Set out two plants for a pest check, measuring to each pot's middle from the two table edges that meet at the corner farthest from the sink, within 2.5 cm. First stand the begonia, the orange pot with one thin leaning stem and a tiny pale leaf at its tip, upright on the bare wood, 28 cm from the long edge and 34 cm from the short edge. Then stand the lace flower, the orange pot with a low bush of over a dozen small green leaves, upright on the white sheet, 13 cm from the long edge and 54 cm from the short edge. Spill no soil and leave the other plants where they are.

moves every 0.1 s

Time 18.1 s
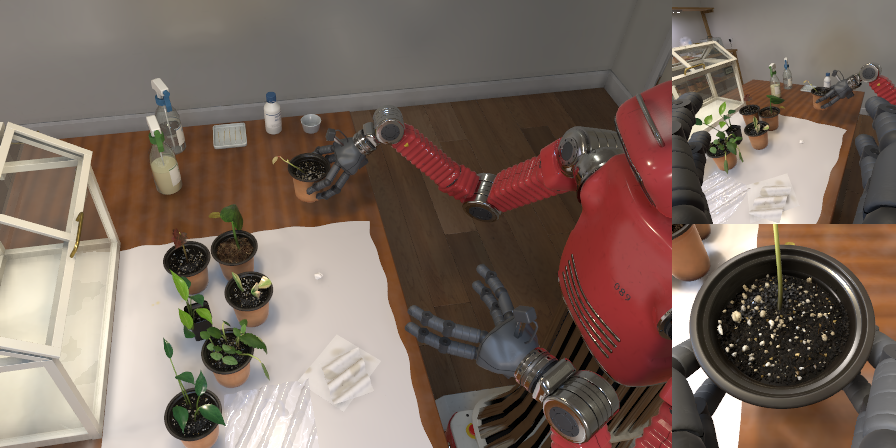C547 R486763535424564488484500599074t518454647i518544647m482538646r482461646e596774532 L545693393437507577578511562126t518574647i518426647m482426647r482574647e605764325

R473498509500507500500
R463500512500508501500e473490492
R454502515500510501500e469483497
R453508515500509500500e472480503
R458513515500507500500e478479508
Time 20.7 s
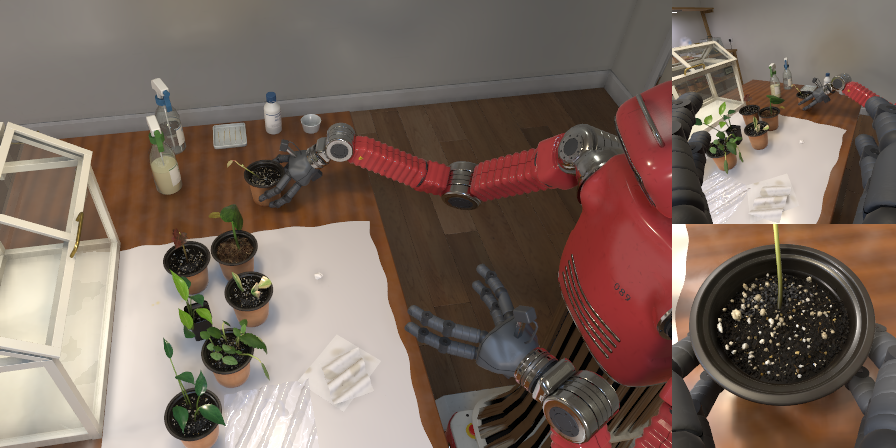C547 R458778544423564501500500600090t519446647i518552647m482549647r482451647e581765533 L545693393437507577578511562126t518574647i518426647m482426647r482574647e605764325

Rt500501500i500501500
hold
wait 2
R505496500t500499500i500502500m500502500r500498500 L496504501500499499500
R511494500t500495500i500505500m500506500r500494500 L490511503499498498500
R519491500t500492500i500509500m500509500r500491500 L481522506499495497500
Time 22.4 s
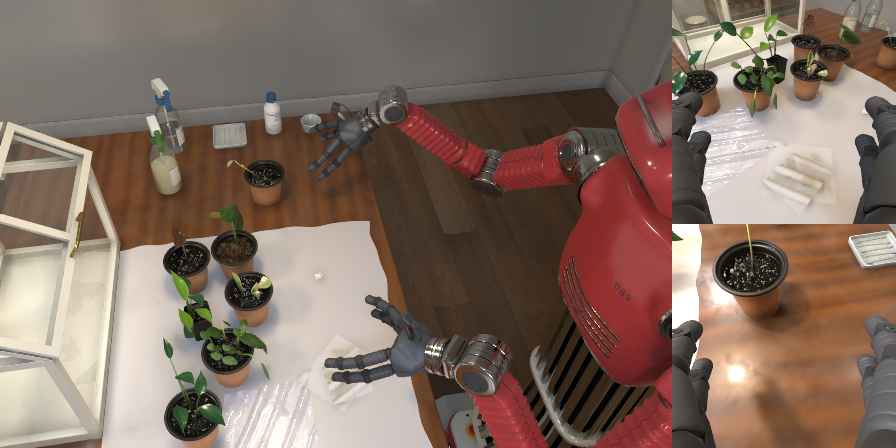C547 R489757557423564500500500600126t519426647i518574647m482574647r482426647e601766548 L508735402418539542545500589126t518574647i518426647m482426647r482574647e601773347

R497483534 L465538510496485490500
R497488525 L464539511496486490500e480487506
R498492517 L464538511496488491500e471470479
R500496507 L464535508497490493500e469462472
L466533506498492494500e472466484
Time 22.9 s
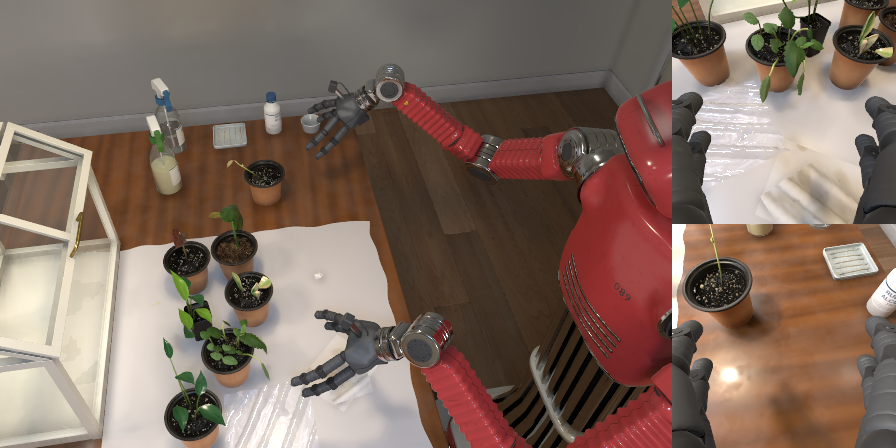C547 R487752569423564500500500600126t519426647i518574647m482574647r482426647e599760552 L490755407419555520524500597126t518574647i518426647m482426647r482574647e590763346

L471526506499495497500e480478497
L475519505e487488504
L481512504
L488505502
L495502501
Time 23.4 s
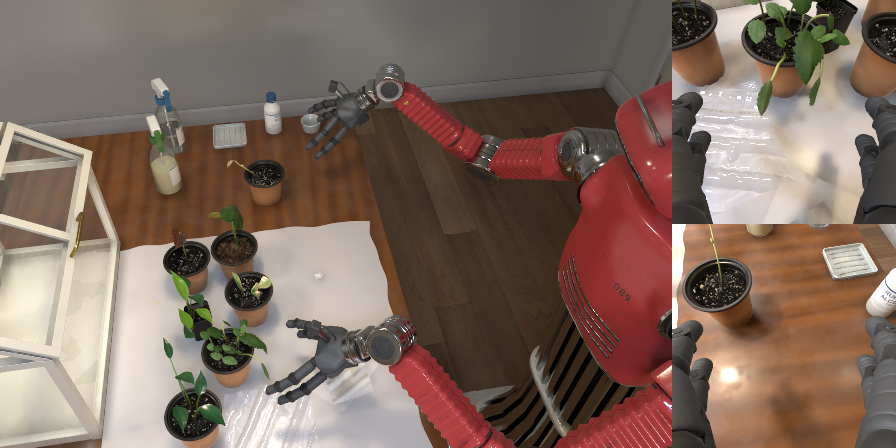C547 R487752569423564501500500600126t519426647i518574647m482574647r482426647e599760552 L478765409419557516520500598126t518574647i518426647m482426647r482574647e583757348

hold
hold
hold
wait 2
L501497500
L501496500
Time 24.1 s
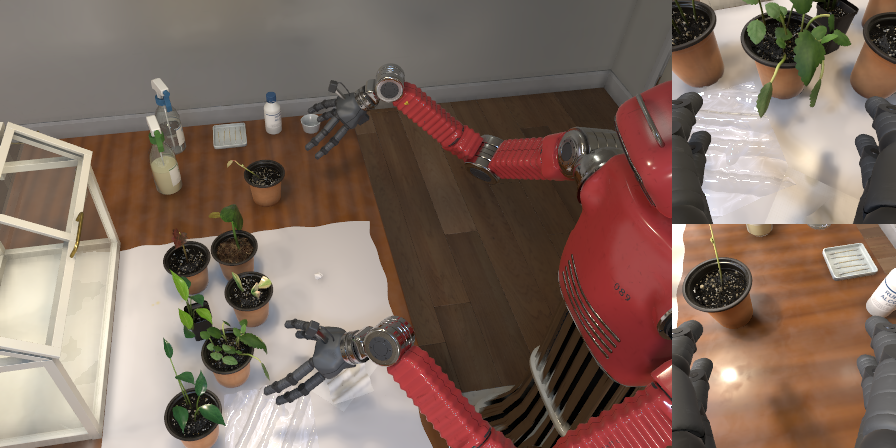C547 R487752569423564501500500600126t519426647i518574647m482574647r482426647e599760552 L477765409419557516520500598126t518574647i518426647m482426647r482574647e583757348

hold
hold
hold
L495501501t500496500i500504500m500504500r500496500
L488504503t500493500i500507500m500507500r500493500
L478508505t500491500i500509500m500509500r500491500
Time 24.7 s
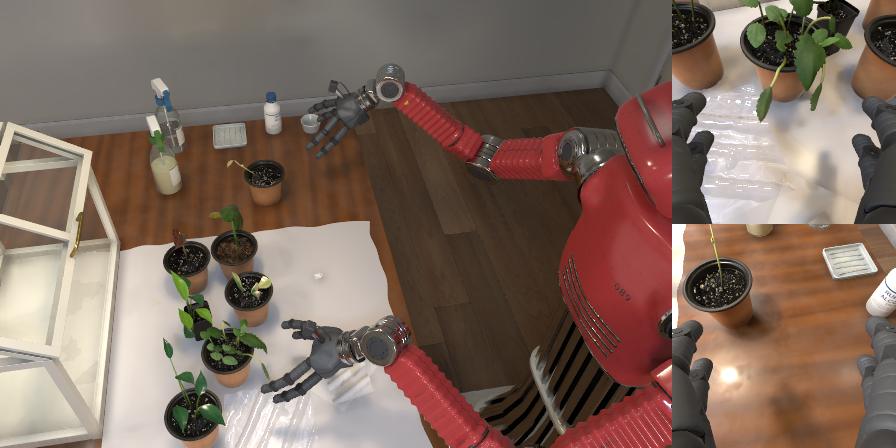C547 R487752569423564501500500600126t519426647i518574647m482574647r482426647e599760552 L475766409419557516520500598124t518570647i518430647m482430647r482570647e582756349

L471510506t500490500i500510500m500510500r500490500
L467512507t500492500i500502500m500502500r500498500
L467512507500500500500t500495502i500512502m500512502r500488502e482479518
L471511506t500506500i500501500m500501500r500499500e483478516
L475508504t500503499i500503499m500503499r500497499e485479515
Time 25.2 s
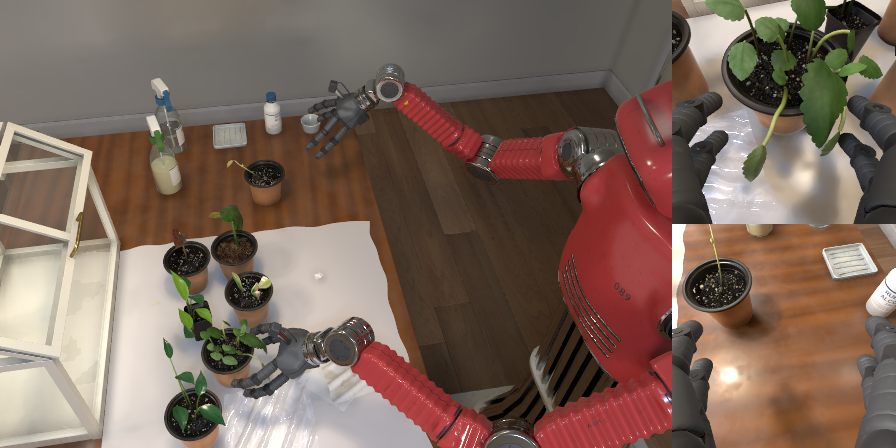C547 R487752569423564501500500600126t519426647i518574647m482574647r482426647e599760552 L459772412420557516520500598102t518561648i518443648m482443648r482557648e574748358

L480507505t500499499e488483514
L483505503t500495499e490485514
L489503502t500487501i500517501m500517501r500483501e494491511
L493501502t500498500i500500501m500500501r500500501
Li500497500m500497500r500503500
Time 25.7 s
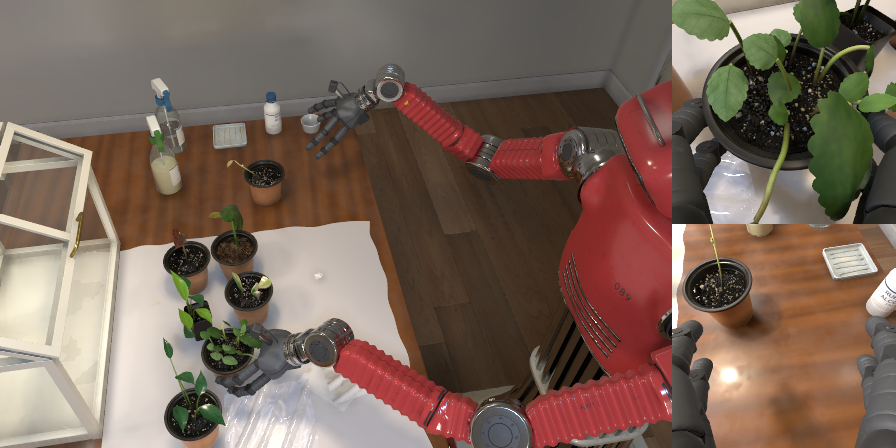C547 R487752569423564501500500600126t519426647i518574647m482574647r482426647e599760552 L451776414420557516520500598088t518554647i518450648m482450648r482550648e570741364

Li500492499m500492499r500508499
hold
hold
Lt500495500i500501500m500501500r500499500
Lt500491500i500505500m500505500r500495500
Lt500489500i500508500m500508500r500492500
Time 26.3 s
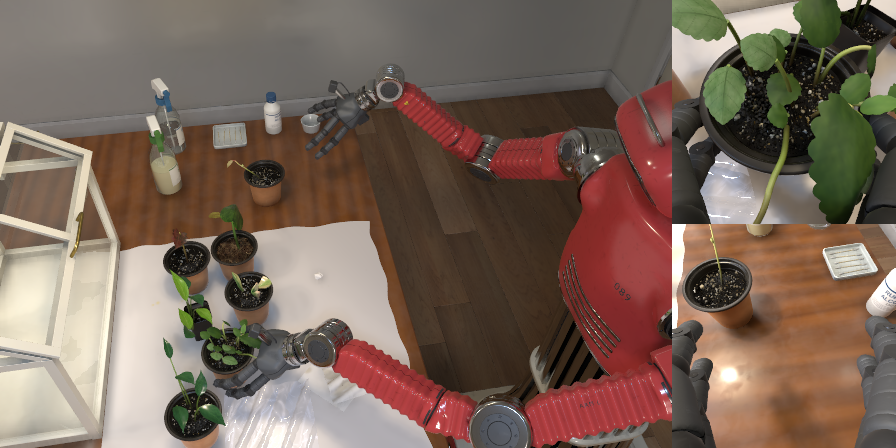C547 R487752569423564501500500600126t519426647i518574647m482574647r482426647e599760552 L451776414420557516520500598094t518553647i518444647m482444647r482556647e570741365

Lt500491500i500510500m500510500r500490500
Li500511500m500511500r500489500
Lt500508500i500511500m500511500r500489500
Lt500507500i500501500m500501500r500499500
Lt500498500i500505500m500504500r500496500
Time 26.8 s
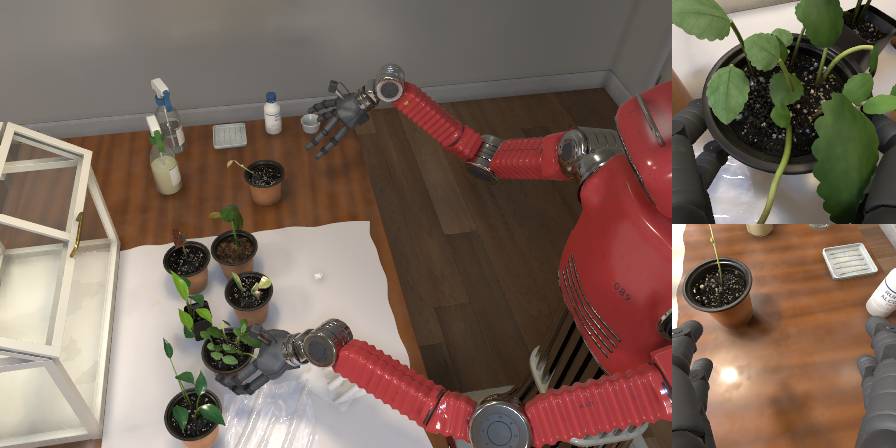C547 R487752569423564501500500600126t519426647i518574647m482574647r482426647e599760552 L451776414420557516520500598082t518552647i518454647m482458647r482543647e570741365

Lt500491500i500513499m500510499r500489499
Lt500489500i500517499m500515499r500485499
Lm500511499
hold
Lt500492500m500509499
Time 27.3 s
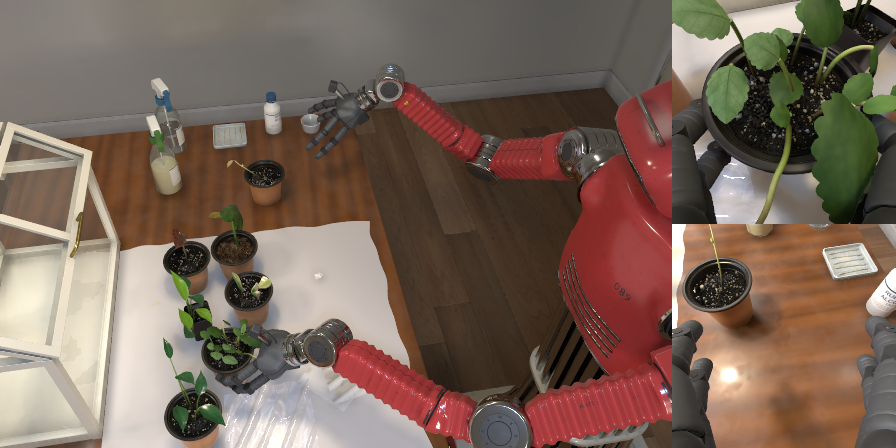C547 R487752569423564501500500600126t519426647i518574647m482574647r482426647e599760552 L451776414420557516520500598076t518548647i518456647m482461647r482541647e570741365

hold
hold
L508494499
L517490499
R501498500 L532487502
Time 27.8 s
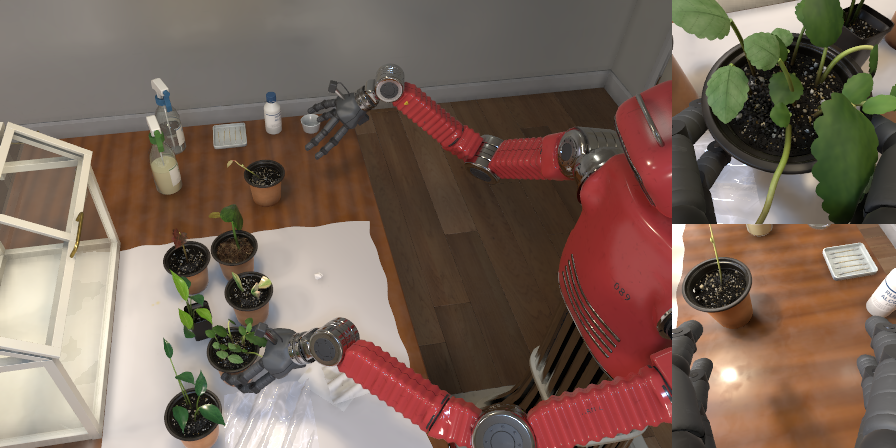C547 R487752569423564500500500600126t519426647i518574647m482574647r482426647e599760552 L455774414420557516520500598076t518548647i518456647m482461647r482541647e571743361

L543487508
L549488519500502500500
L548488529500504500500
L544489538500507500500
L540490543500509500500
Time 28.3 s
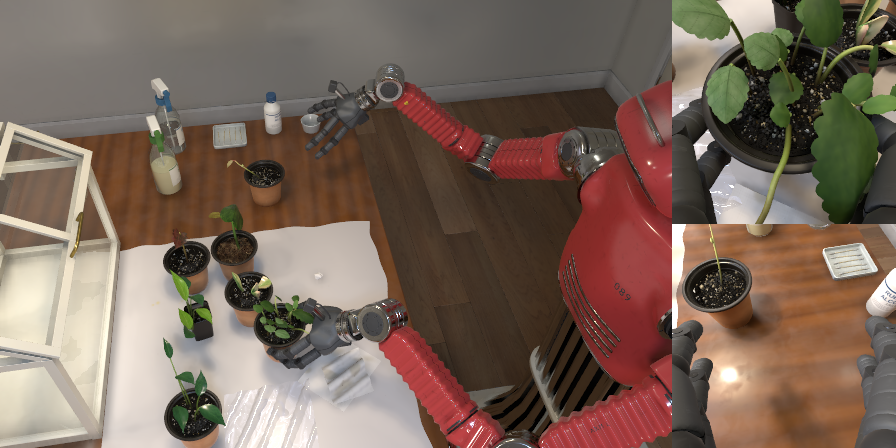C547 R487752569423564501500500600126t519426647i518574647m482574647r482426647e599760552 L478769427421557521526500596076t518548647i518456647m482461647r482541647e577751353

L536491547500511500500
L531491549500512500500e499504516
L526491551500513499500
L523491553500513499500
L519491554501513500500
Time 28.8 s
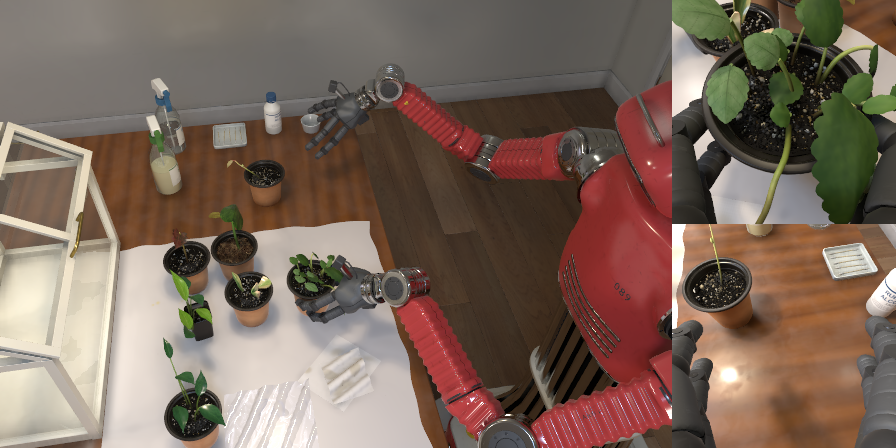C547 R487752569423564501500500600126t519426647i518574647m482574647r482426647e599760552 L492766453428558538546500589076t518548647i518456647m482461647r482541647e576751362

L517491556501513500500
L515491556500513500500
L515493557500512500500
L515495555500510501500
L515498555500508500500e494483535
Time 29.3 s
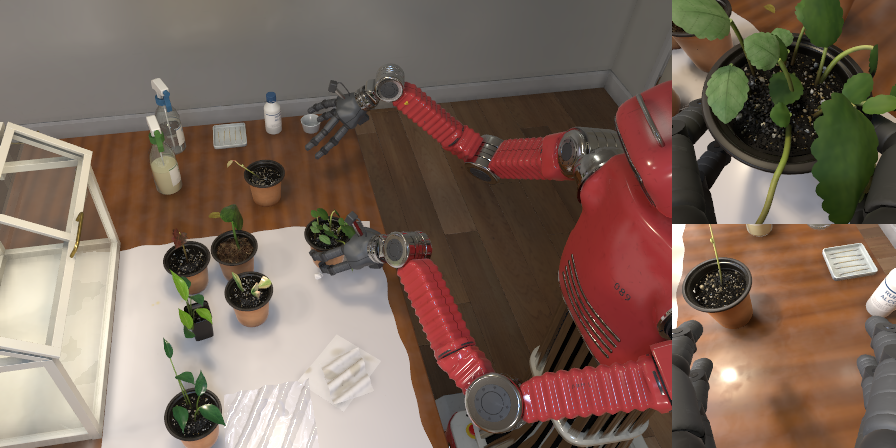C547 R487752569423564501501500600126t519426647i518574647m482574647r482426647e599760552 L499763483437558552563500577076t518548647i518456647m482461647r482541647e572746378

L514503550501505500500e491475530
L511510542e492474526
L508518528500501500500e499488521
L505523516e505503514
L502521506
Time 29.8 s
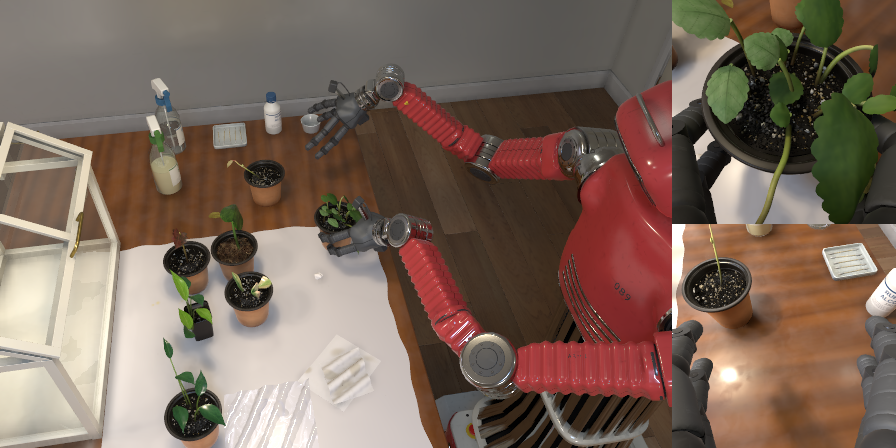C547 R487752569423564501500500600126t519426647i518574647m482574647r482426647e599760552 L503772499439558554566500575076t518548647i518456647m482461647r482541647e571739392

L501514502
L501509499
L502506499
hold
hold
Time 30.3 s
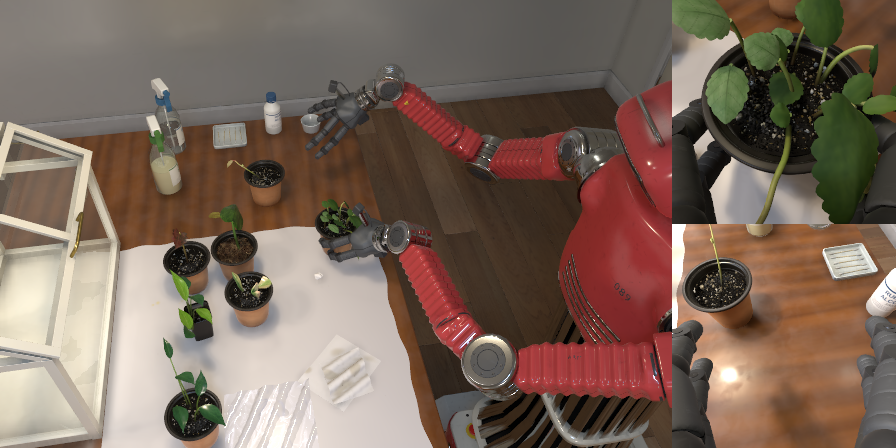C547 R487752569423564501500500600126t519426647i518574647m482574647r482426647e599760552 L503776499439558554566500575076t518548647i518456647m482461647r482541647e572741392

hold
hold
L500499500
Lt500495500i500510499m500506499r500492499
Lt500499500i500502500m500501500r500499500
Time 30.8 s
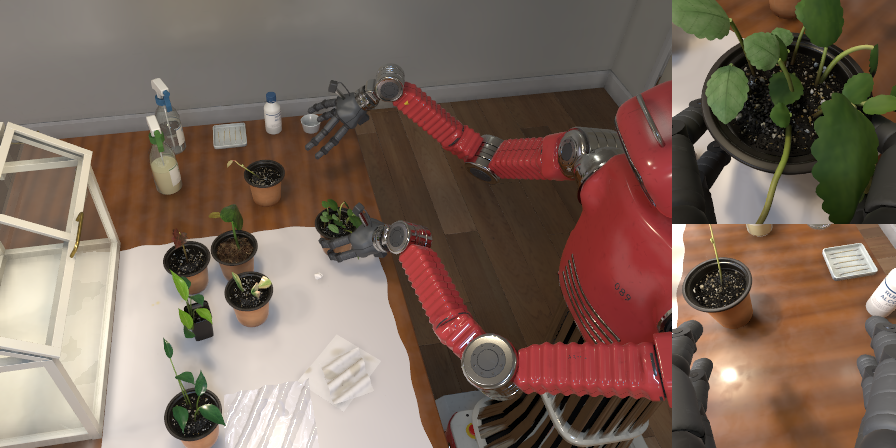C547 R487752569423564501500500600126t519426647i518574647m482574647r482426647e599760552 L503776499439558554566500575077t518548647i518455647m482461647r482542647e572741392

Lt500501500i500499500m500499500r500501500
hold
Lt500501500i500499500m500499500r500501500
Lt500501500i500499500m500499500r500501500
Lt500504500i500496500m500496500r500504500
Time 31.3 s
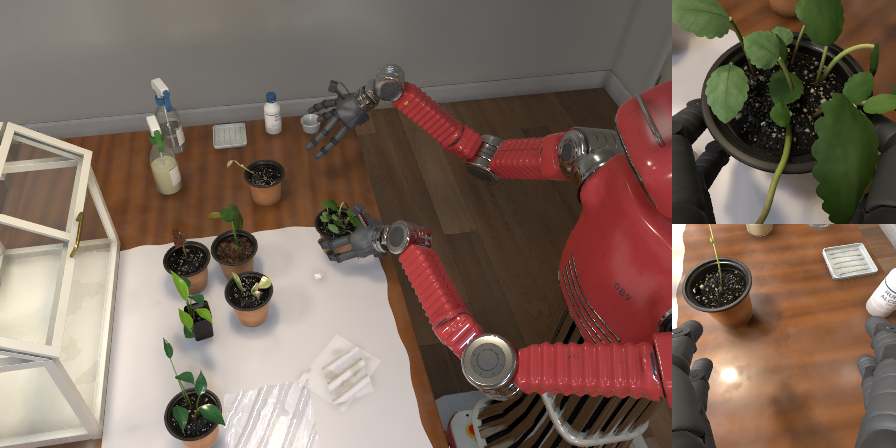C547 R487752569423564501500500600126t519426647i518574647m482574647r482426647e599760552 L503776499439558554566500575081t518550647i518453647m482459647r482544647e572741392

L501499500t500506500i500494500m500491500r500509500
Lt500504500i500495500m500489500
Lr500505500
Lt500499500
Lt500498500
hold
Lt500498500
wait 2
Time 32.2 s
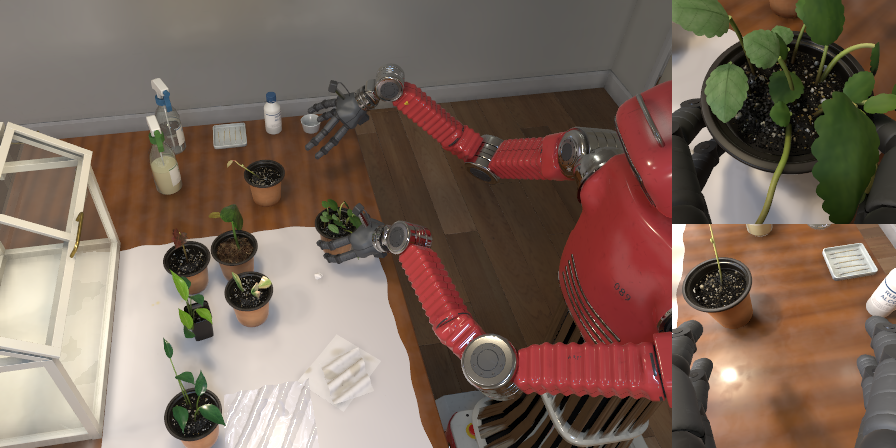C547 R487752569423564501500500600126t519426647i518574647m482574647r482426647e599760552 L503776499439558554566500575088t518552647i518448647m482448647r482552647e572741392

L504497498t500503500i500497500m500497500r500504500
L507495494t500507500i500493500m500493500r500507500
L512492489t500510500i500490500m500490500r500510500
L517489486t500511500i500489500m500489500r500511500
L522486482t500511500i500489500m500489500r500511500
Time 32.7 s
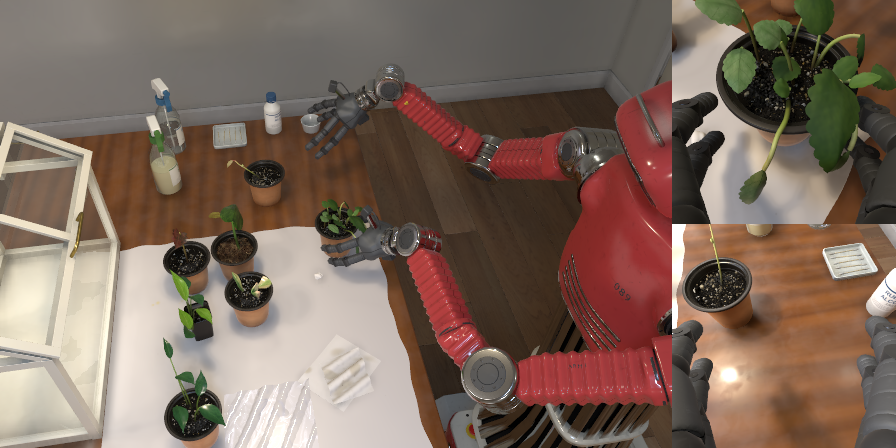C547 R487752569423564500500500600126t519426647i518574647m482574647r482426647e599760552 L509773495439558554566500575112t518564647i518436647m482436647r482564647e571743387

L525483478t500511500i500489500m500489500r500511500
L528479475i500492500m500491500r500508500
L531474473
L530469475t500501500m500499500
L526466477
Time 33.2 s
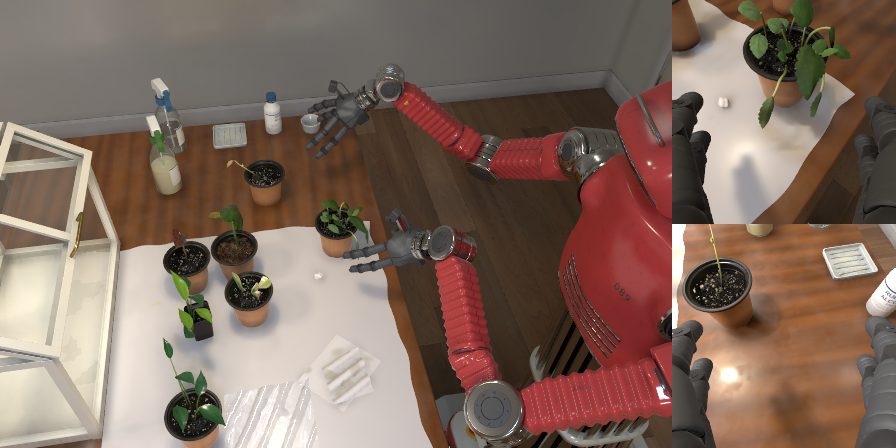C547 R487752569423564500500500600126t519426647i518574647m482574647r482426647e599760552 L523761482438557554566500575126t518574647i518426647m482426647r482574647e570743372

L520467483
L513473489
L508479494
L504485496
hold
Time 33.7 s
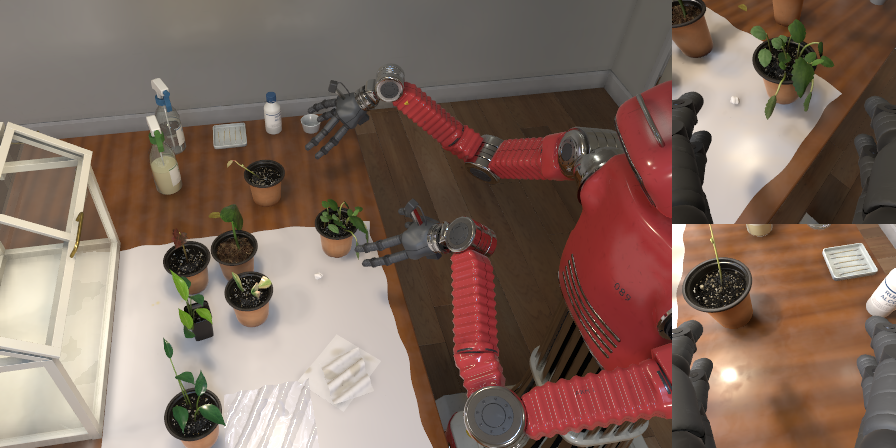C547 R487752569423564501500500600126t519426647i518574647m482574647r482426647e599760552 L528750477439558554566500575126t518574647i518426647m482426647r482574647e569739367

L501496500
hold
hold
hold
hold
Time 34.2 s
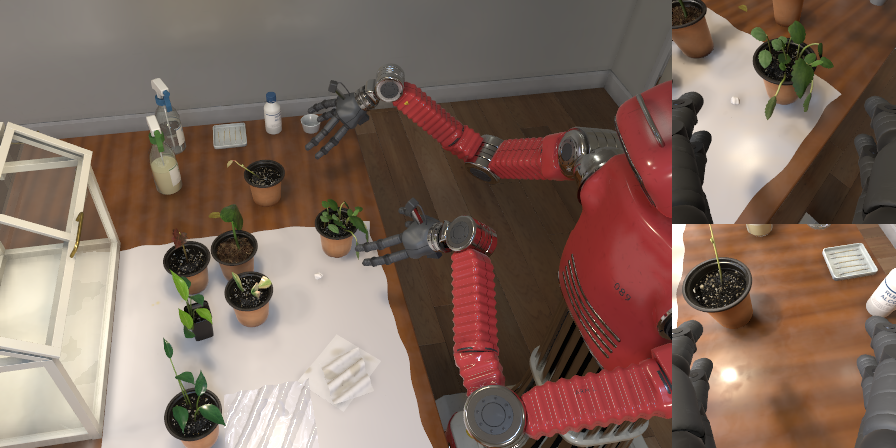C547 R487752569423564501500500600126t519426647i518574647m482574647r482426647e599760552 L528750477439558554566500575126t518574647i518426647m482426647r482574647e568738367

hold
hold
hold
hold
hold
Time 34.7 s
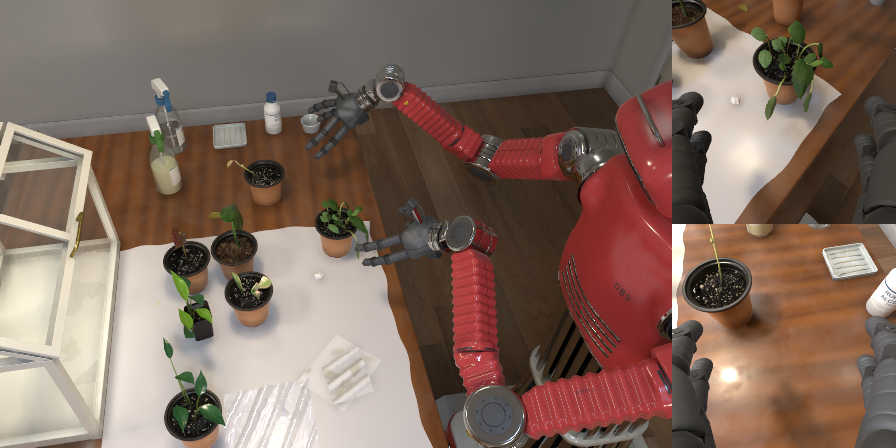C547 R487752569423564501500500600126t519426647i518574647m482574647r482426647e599760552 L528750477439558554566500575126t518574647i518426647m482426647r482574647e568738367

done
